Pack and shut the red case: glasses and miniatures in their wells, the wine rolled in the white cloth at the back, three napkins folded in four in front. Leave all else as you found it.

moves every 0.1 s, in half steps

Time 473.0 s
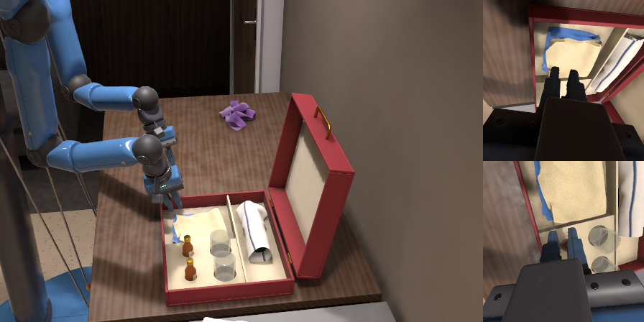C532 R462750594523594525595472515014e375711604 L455749636531591473595472515014e374710699

R501496508497496499500 L510494515501502497500
R504492516495492498505 L524488534502504495504
R504488522494488496500 L535482551501506491500
R506486528492484497509 L543478561500508489507
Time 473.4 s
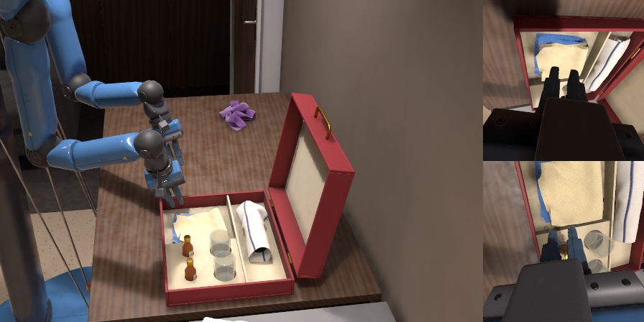C532 R463749597524594524593471521014e374711604 L460747642534590473594468512015e374710701

R508484531492482497500 L547476565502508489500
R508484531492482495511 L547476565502508489503
R505486530492482495500 L549476565502508489500
R505486530492482497504 L549476565502508489503
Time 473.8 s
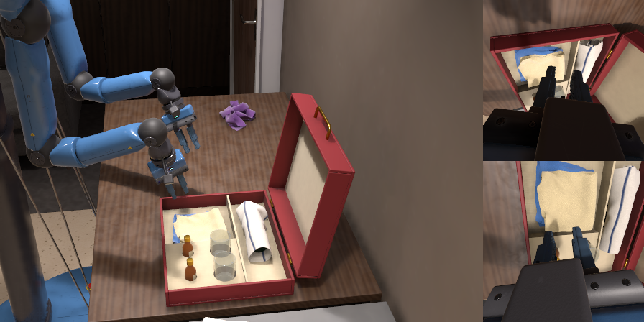C532 R464745604524595520588470537030e375711604 L472741658540587471591459505027e376710703

R507484529492482497500 L547476565503508486500
R507484529492482495503 L546476564501508487500
R507484529492482495500 L547476565502508489500
R507486529492482497504 L547476565502508489505
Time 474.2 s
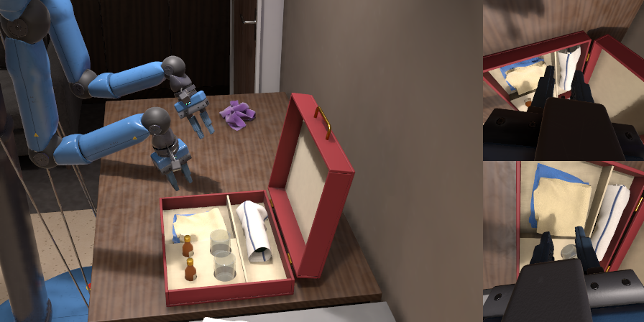C532 R466742611524596517581470551037e376711604 L482736673546583469587451499032e379709706

R508486531492482497500 L547474565502508489500
R508484531492482495503 L549476565502508489503
R507484529492480495500 L548476563502508489500
R505486528492482497500 L545476562502508489500
